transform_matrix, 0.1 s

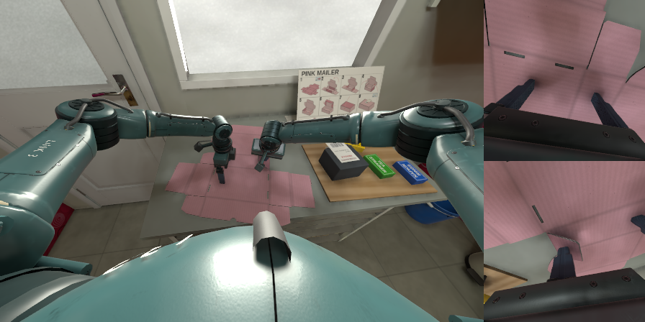R 559 -26 50, 40 2 -92, 6 100 5, 0. L 508 132 15, 0 1 -100, 100 0 0, 110. Base. Head 7 49. Camera 104 10 535, 66 9 -75, 13 -99 0
right matrix: -0.915 0.063 0.398 0.559 0.078 0.997 0.022 -0.026 -0.395 0.051 -0.917 0.050; gripper: 0.000
left matrix: -0.002 1.000 0.001 0.508 1.000 0.002 0.005 0.132 0.005 0.001 -1.000 0.015; gripper: 0.110
base: 0.000 0.000 0.000
head: 0.130 0.849

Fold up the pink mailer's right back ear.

right matrix: -0.916 0.062 0.395 0.560 0.077 0.997 0.023 -0.014 -0.393 0.051 -0.918 0.030
left matrix: -0.001 1.000 -0.002 0.505 1.000 0.001 0.008 0.133 0.008 -0.002 -1.000 -0.002
head: 0.132 0.849
